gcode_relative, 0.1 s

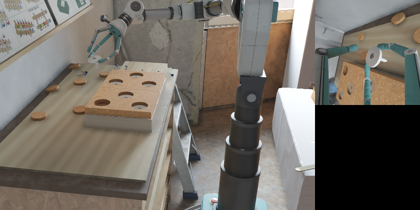R 647 -147 176, 47 69 -55, -28 -47 -84, 57, tips 0 -34 199, 31 17 200, -31 17 199. Base. Camera 170 1370 690, 12 -90 -43, -99 -14 1

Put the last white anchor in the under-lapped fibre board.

G91 G1 X-10.4 Y23.9 Z1.4 A0.0 B0.9 C4.8 S42.1
